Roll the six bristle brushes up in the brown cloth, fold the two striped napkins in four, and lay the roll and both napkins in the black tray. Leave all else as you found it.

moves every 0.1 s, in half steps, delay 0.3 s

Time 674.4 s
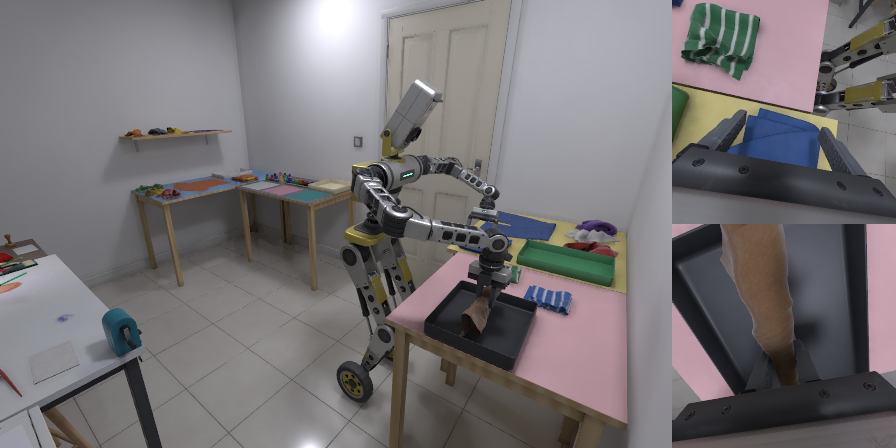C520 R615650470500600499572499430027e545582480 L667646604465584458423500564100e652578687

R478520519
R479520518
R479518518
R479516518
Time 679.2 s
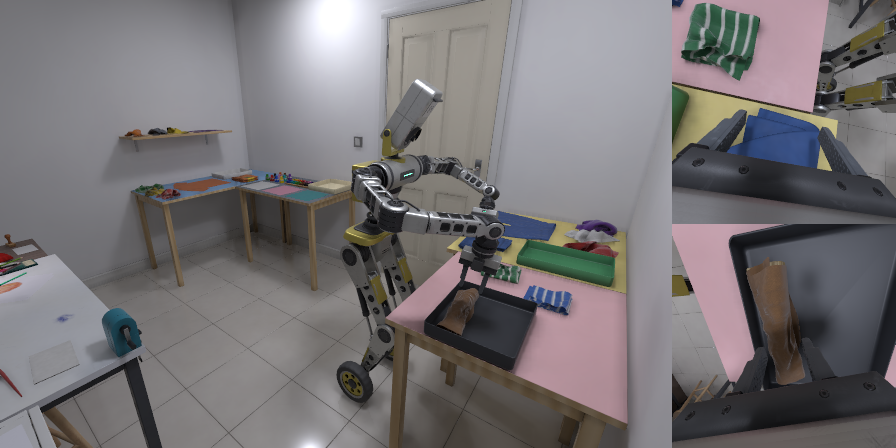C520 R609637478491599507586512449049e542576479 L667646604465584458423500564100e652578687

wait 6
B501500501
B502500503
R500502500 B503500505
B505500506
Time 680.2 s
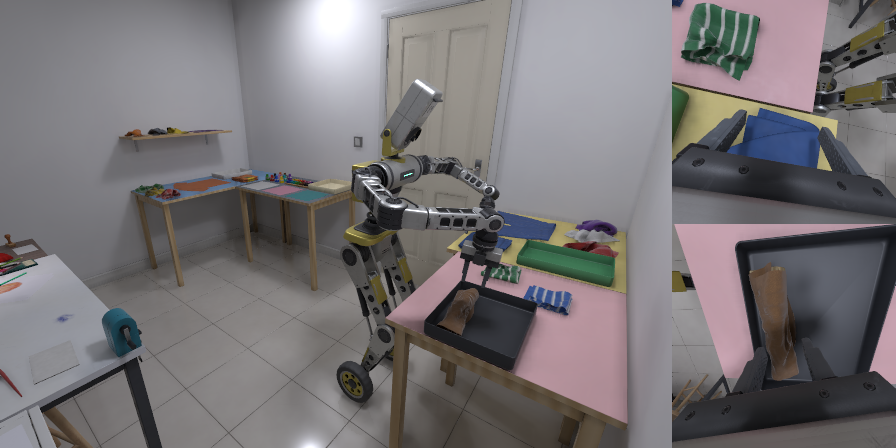C520 R609635478492599506587510451049e542576479 L667646604465584458423500564100e652578687

B506500507
B507500508
B508500509
B508500510
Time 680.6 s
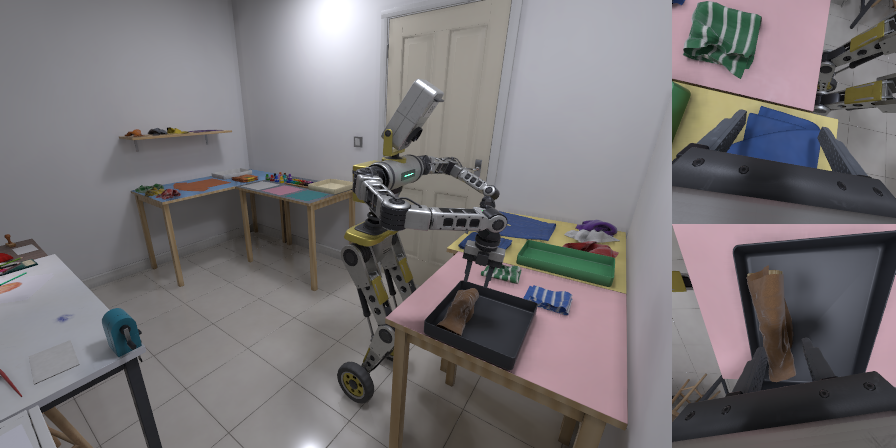C520 R612635478492599506587510452049e546576477 L668646605466584458422500563100e652578688

B509500510
B510500511
B510500512
B510500512
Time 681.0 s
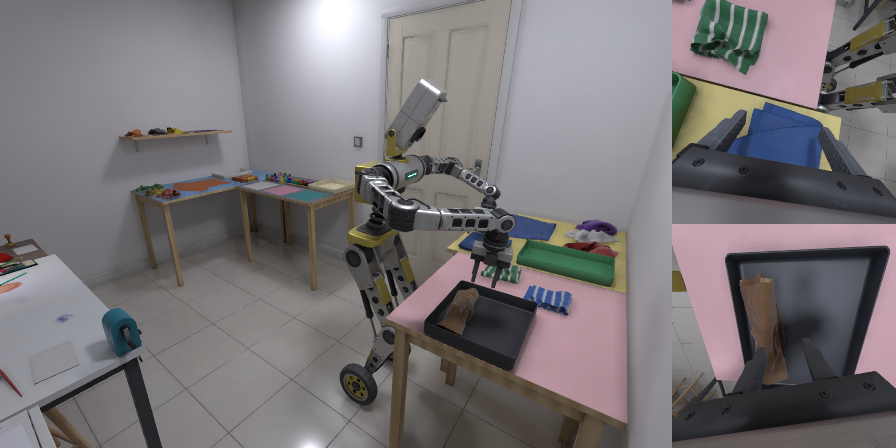C520 R619636477491599506589510455049e552576475 L671646606467584457420500560100e653578688

B510500512
B510500512
B510500512
B510501512
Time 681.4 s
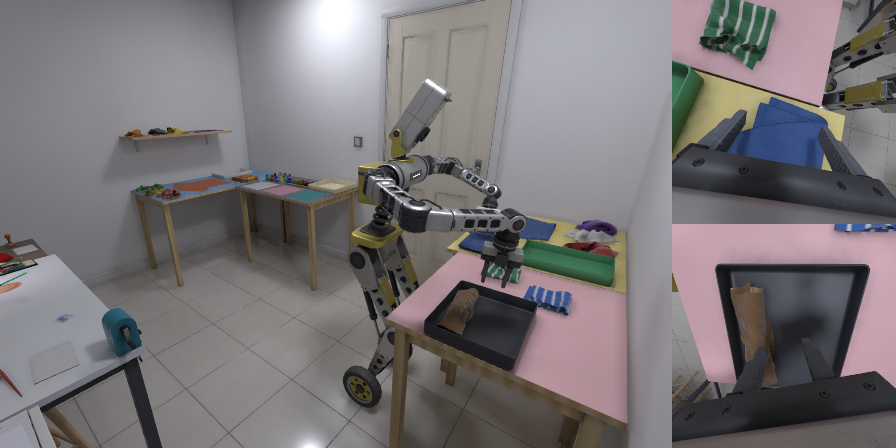C520 R626635477491599505590510458049e560576472 L674646607468584455418500558100e653578689

B509501511
B508500510
B508500509
B507500509
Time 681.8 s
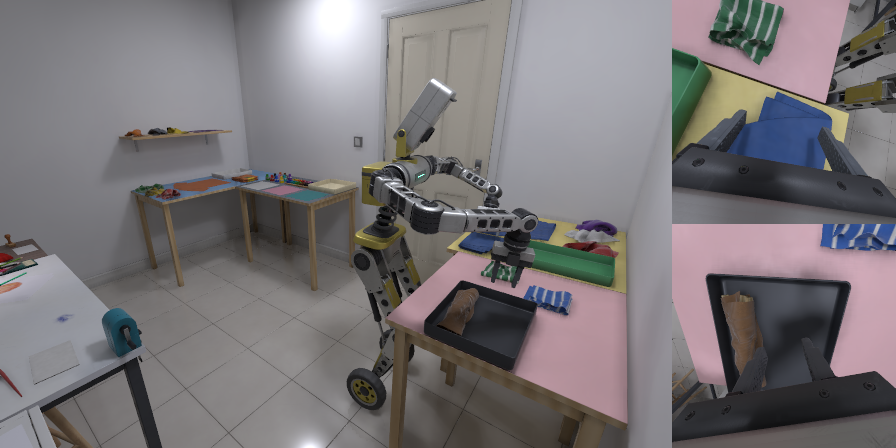C520 R635636477491599505592510461049e569576470 L677646609470584454416500554100e653578690

B506500508
B505500506
B504500504
B503500503
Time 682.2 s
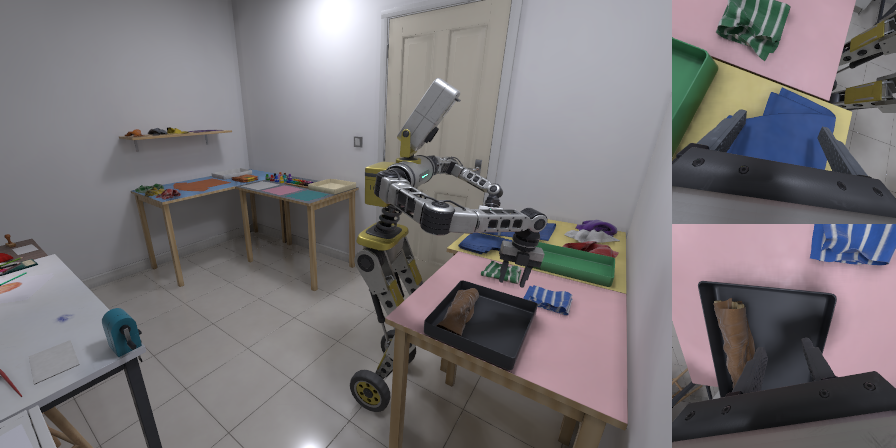C520 R641636477491599505593510464049e575576468 L679646611471584453415500552100e653578690

hold
hold
hold
hold
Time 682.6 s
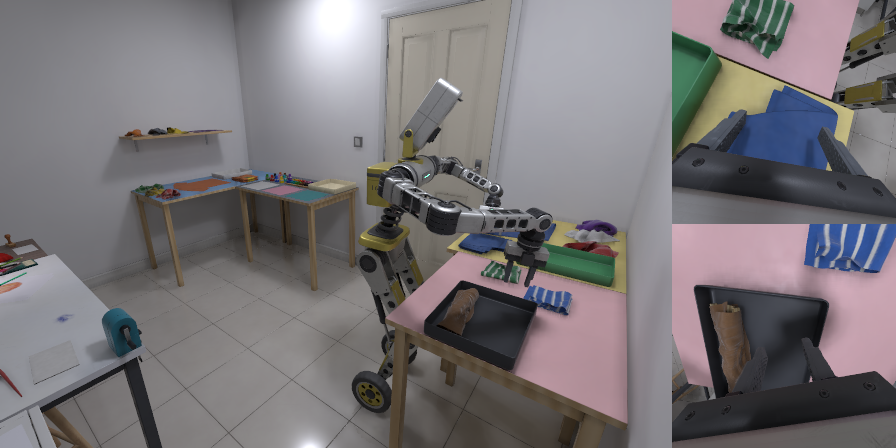C520 R643636477491599505593510465049e577576467 L681646611472584453414500551100e653578690

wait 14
B500500504
B500500516
B500500534
L501500503 B500500550
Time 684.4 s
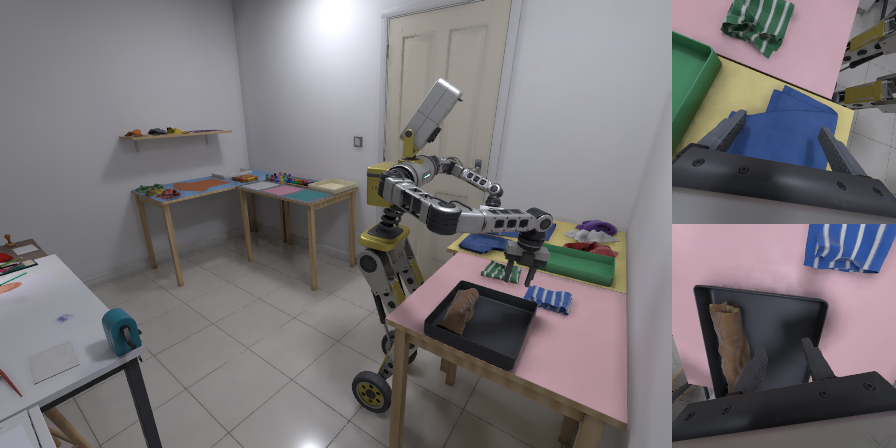C520 R643636477491599505593510465049e577576467 L680646611472584453414500551100e653578691

R503500504 B500500558
L499500502 B500500558
B500500551
B500500538
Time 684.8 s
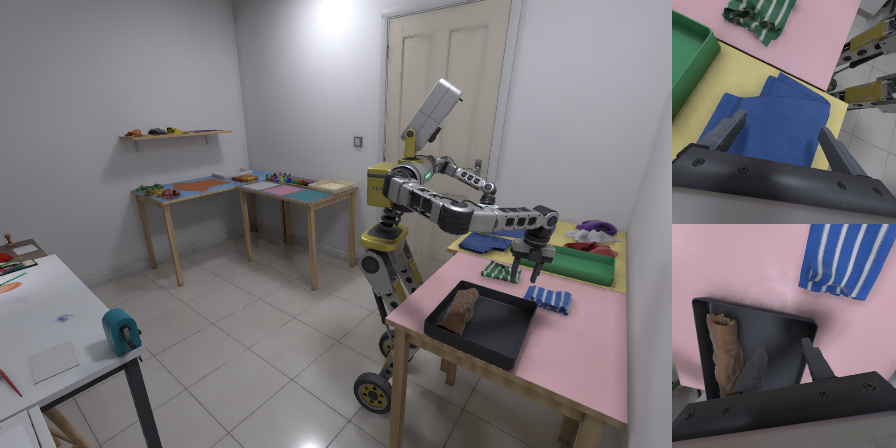C520 R656636487490599504597510476049e594576470 L677646624478584450409500541100e638578701

R499500497 B500500520
L501500498
R497500496 L502500497
L501500498
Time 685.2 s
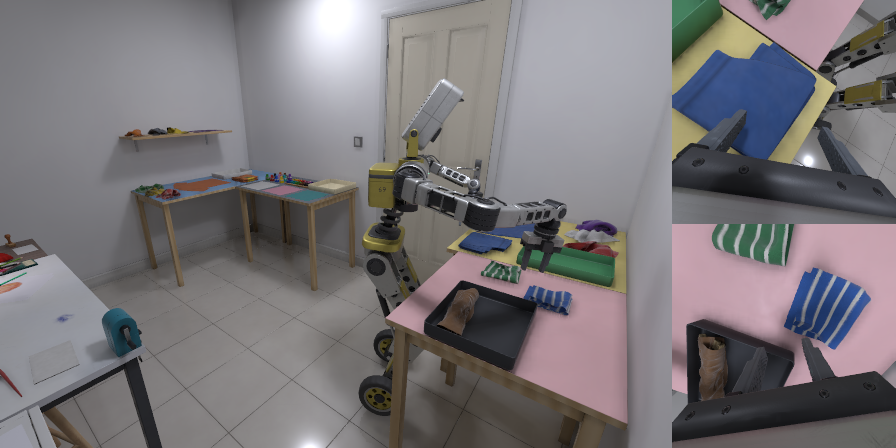C520 R670636500490599502599510490049e609576474 L671646639485584447404500527100e624577709

hold
hold
R502500501500498500500 L500500500
R513502505499486497500
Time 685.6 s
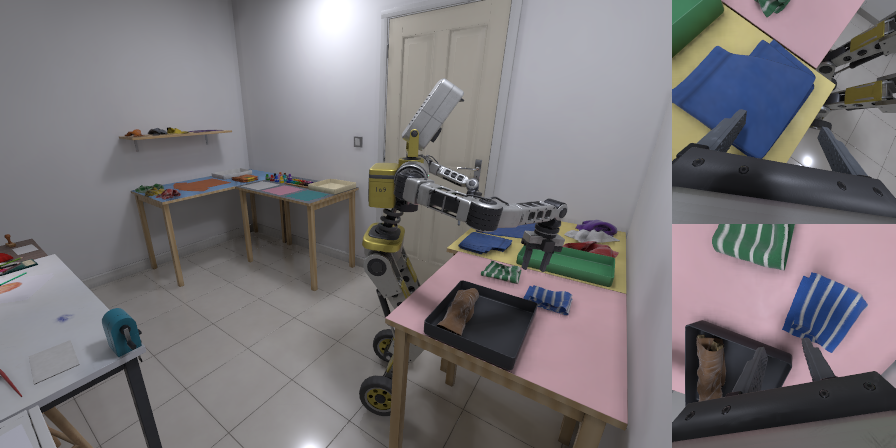C520 R670636500490599502599510490049e608576473 L672646639485584447404500527100e625578709

R527504509499474497497
R534508510499470497500
R534512512500470496500
R533514511500470496500
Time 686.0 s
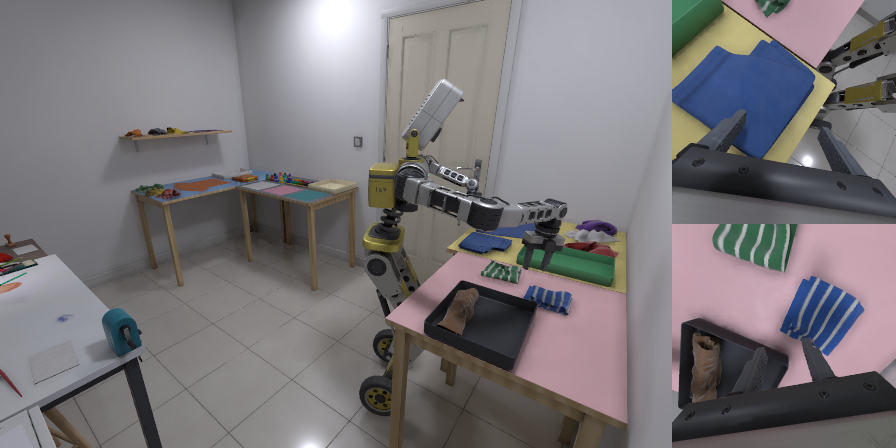C520 R673636501491600501600509500046e610576475 L672646639485584448404500527100e625578709

R531516510498470495496
R531518510498468495500
R531520510499468497500
R531520510499470497500
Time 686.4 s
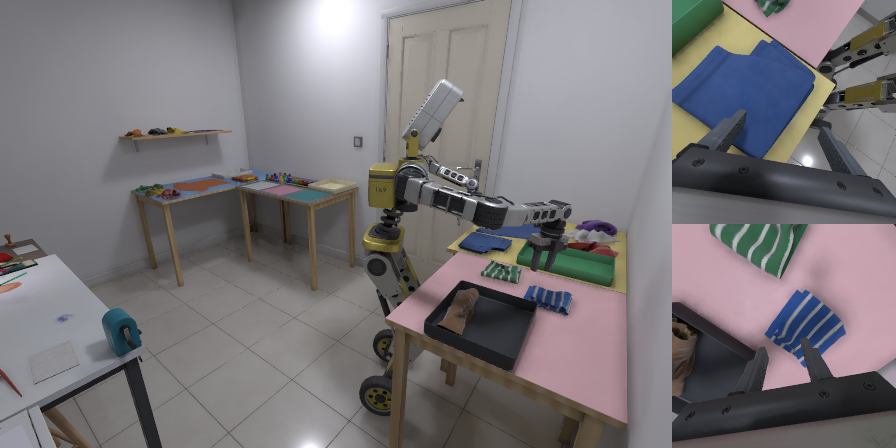C520 R680639503494600499597506523042e616577480 L672646639485584447404500527100e625578709

R533522511500470496497
R531524510499468497500
R529526509500468500500
R529532509499468502500
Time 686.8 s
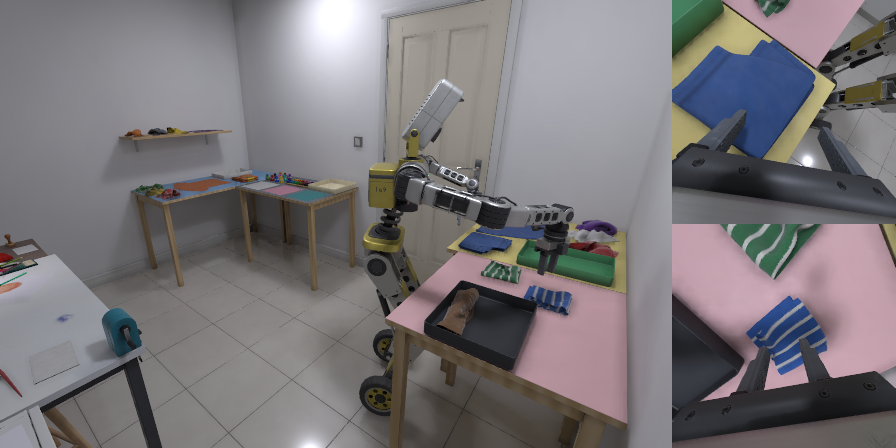C520 R687644506497600498589504546039e621579485 L672646639485584447404500527100e625578709

R528536511499468502497
R528540511499466502500
R526538508499468502500
R516524504500482500500
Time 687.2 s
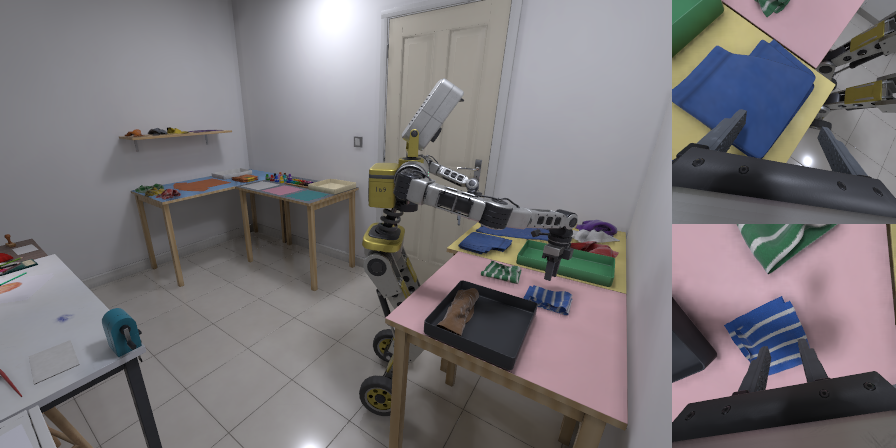C520 R693651508497600496575505566036e626582494 L672646639485584447404500527100e625578709

R506506501500494500500
hold
hold
R500500500
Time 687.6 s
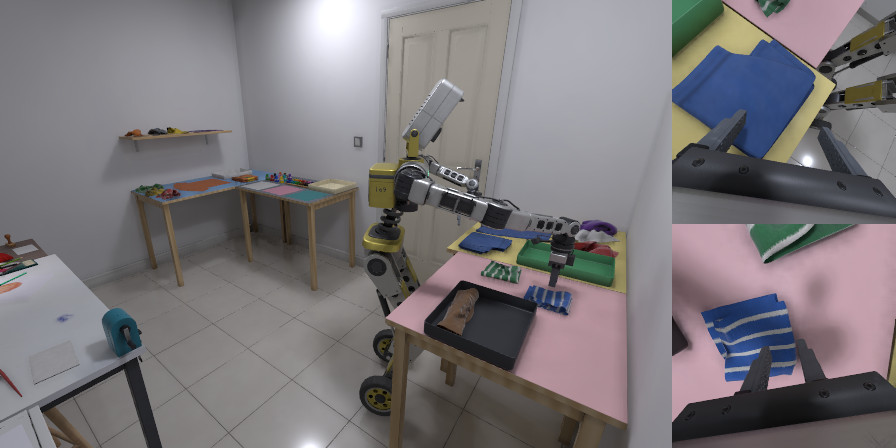C520 R697656509496600496564506577036e630585501 L672646639485584447404500527100e625578709

hold
R498508499
R499522497
R497530496
R497528498
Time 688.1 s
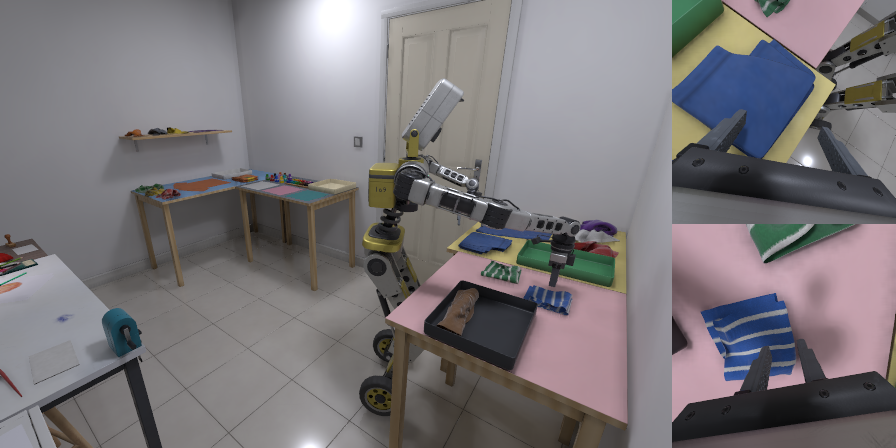C520 R697656509496600496564506577036e630585501 L672646639485584447404500527100e625578709

R498524499
R500522500
R500520500
R500516500
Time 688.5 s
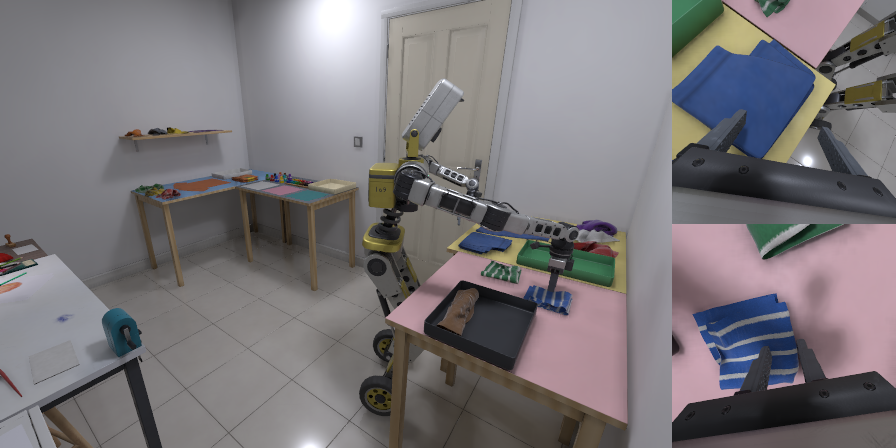C520 R697662509496600496564506577036e630588502 L672646639485584447404500527100e625578709

R500510500
hold
hold
hold
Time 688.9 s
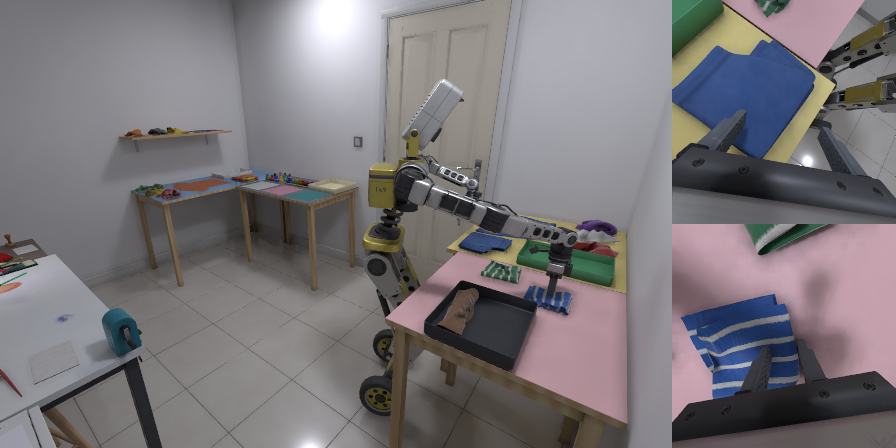C520 R697666509496600496564506577036e630590504 L672646639485584447404500527100e625578709

hold
R501500498500500500495
R499500497499500502490
R497500498
R497502498497500501495
R497502496
R497500496499500502495
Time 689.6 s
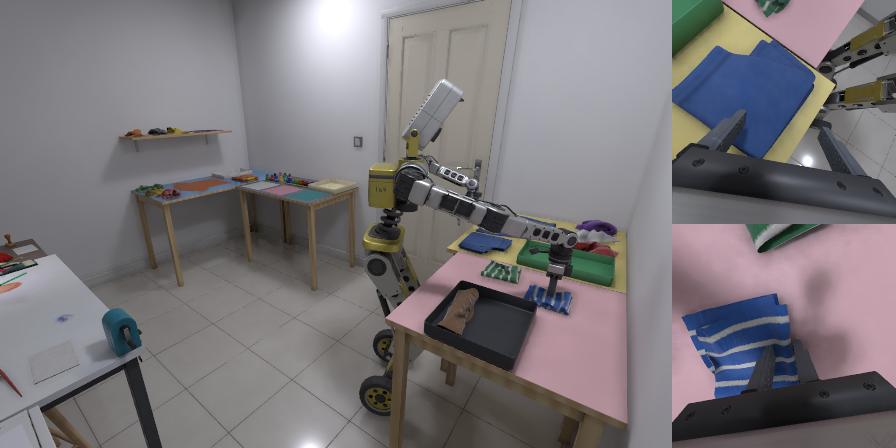C520 R696666508495600495563506577026e630590505 L672646639485584447404500527100e625578709

R497500496499500502500
R497502496499500502496
hold
R497502498497500501496
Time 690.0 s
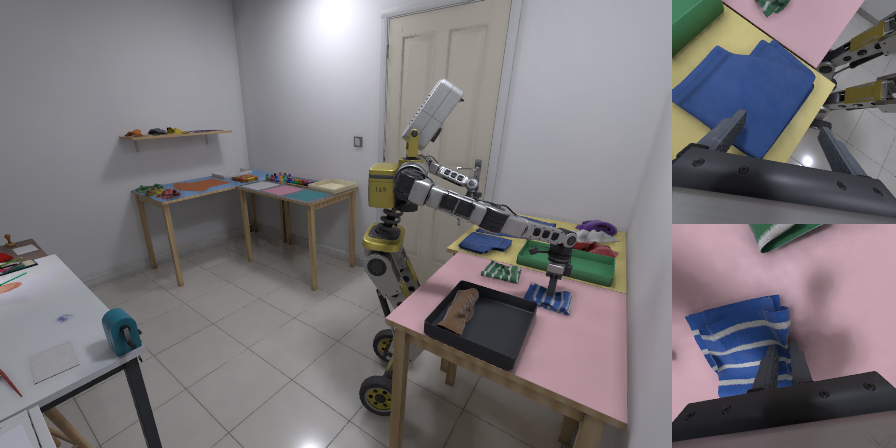C520 R696666508495600494564508577017e630590504 L672646639485584447404500527100e625578709

R497502498
R497502496499500502497
R497502496
R497502496499500502500
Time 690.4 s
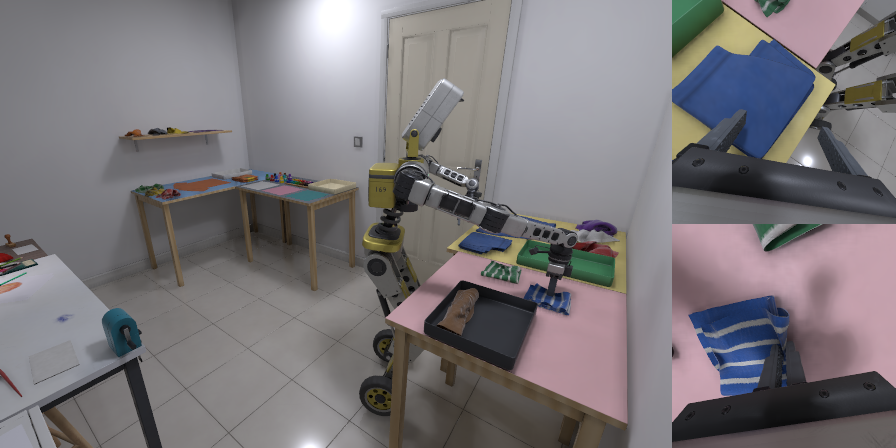C520 R695666507494600492563510577008e630589504 L672646639485584447404500527100e625578709

R496502495
hold
R498502499500500500490
hold
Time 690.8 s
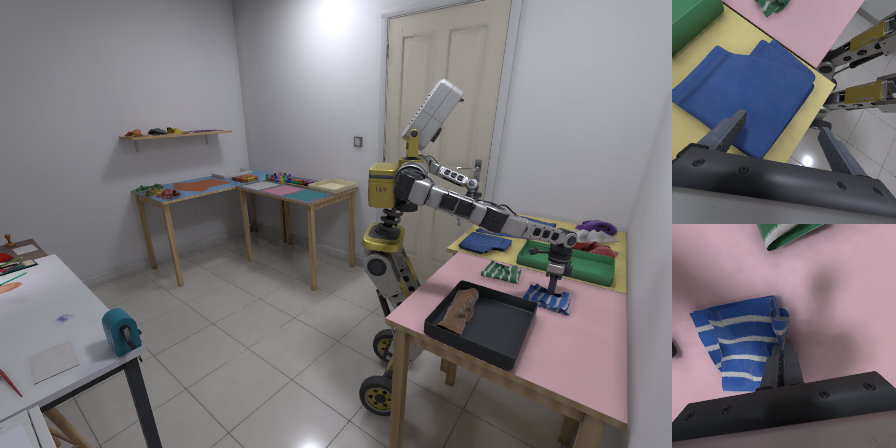C520 R695666506493599492563511577004e630589504 L672646639485584447404500527100e625578709

hold
R497494496
R496486495
R497480494
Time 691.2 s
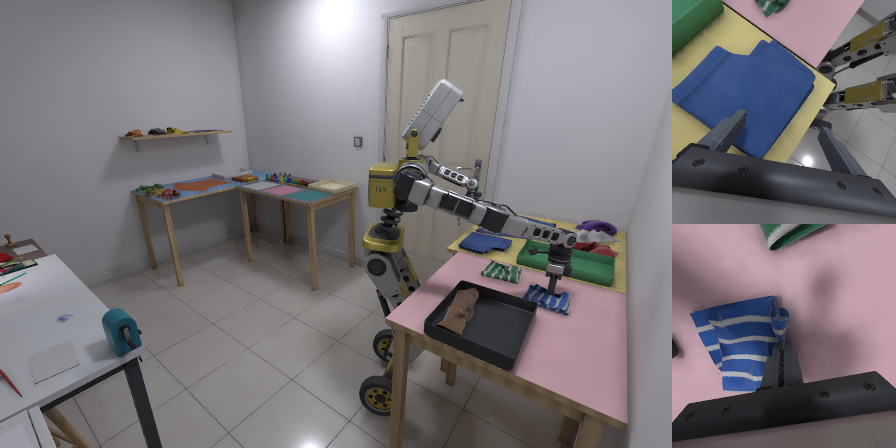C520 R695666506493599492563511577003e630589504 L672646639485584447404500527100e625578709

R496478495
R494478494501500498500
R493478492504500497500
R491476488
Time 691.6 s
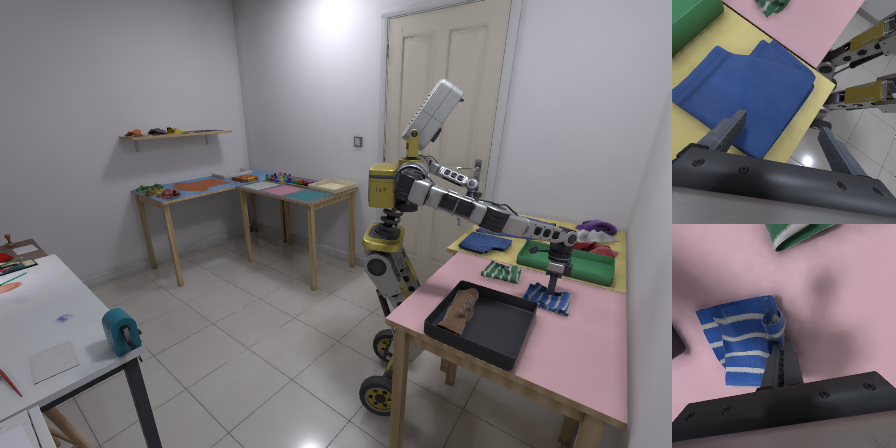C520 R694663505493599492563511577003e629587500 L672646639485584447404500527100e625578709

R491474488503500499500
R489474487503500499500
R487474486503500499500
R492484491501500498500
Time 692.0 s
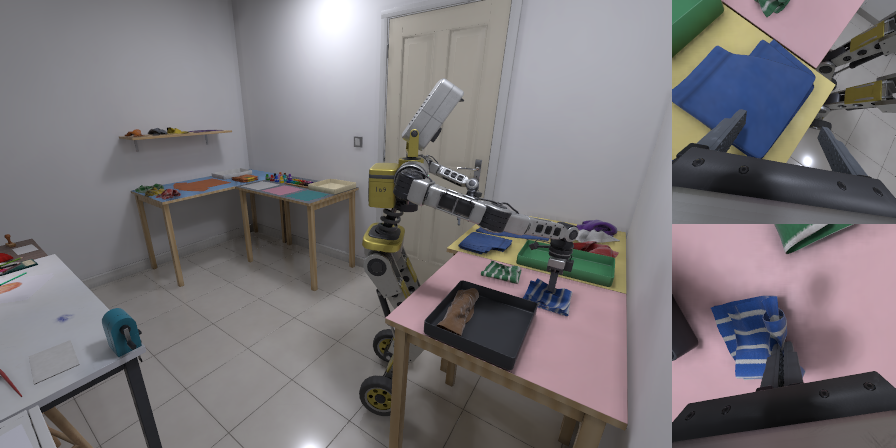C520 R692657503494600493563509577003e626585494 L672646639485584447404500527100e625578709

hold
hold
hold
hold
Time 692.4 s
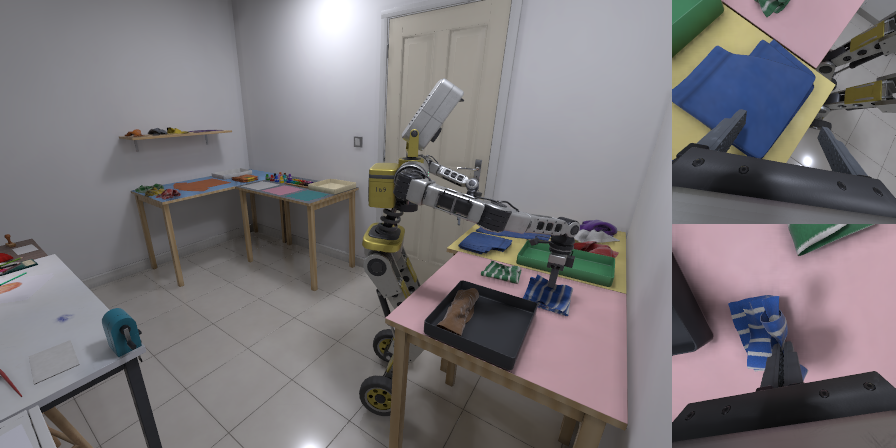C520 R690653501496600495563507577003e623583490 L672646639485584447404500527100e625578709

R493486492
R486472483501500498500
R482466479504500497500
R483466481
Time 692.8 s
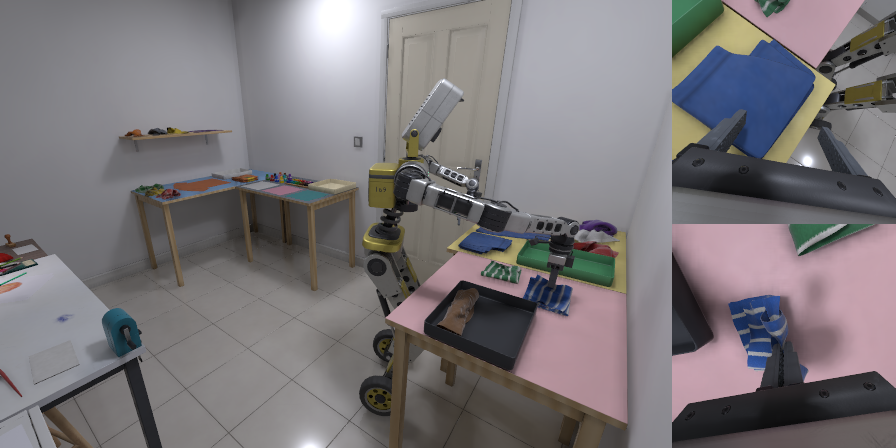C520 R689652500495600494563507577003e623582489 L672646639485584447404500527100e625578709

R483466481
R482466483503502499500
R482464483
R480466482501500498500
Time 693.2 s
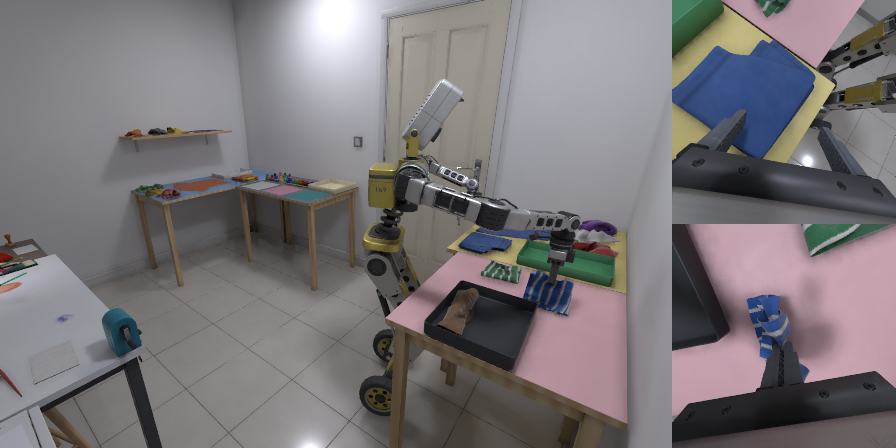C520 R686645496497600496563505577003e618579482 L672646639485584447404500527100e625578709

R481464485501500498500
R481460485503500499500
R480458486503500499500
R479456488
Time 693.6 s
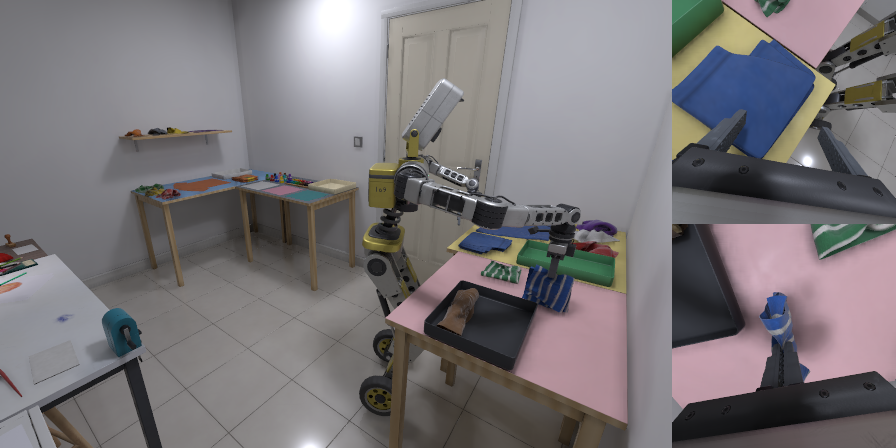C520 R681637492498600497564503577003e613575477 L672646639485584447404500527100e625578709

R478458490501500498500
R476462489503500499500
R474470485503500499500
R470480483
